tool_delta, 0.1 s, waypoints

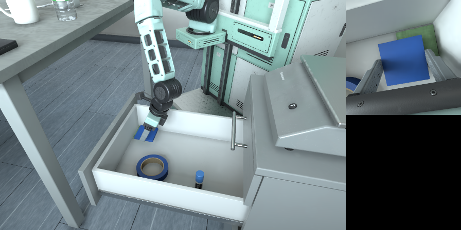R -105 607 676, -39 91 10, 23 0 97, 75. Camera 656, 0 61 79, 100 0 0

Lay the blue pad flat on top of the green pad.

R502501502500500500497
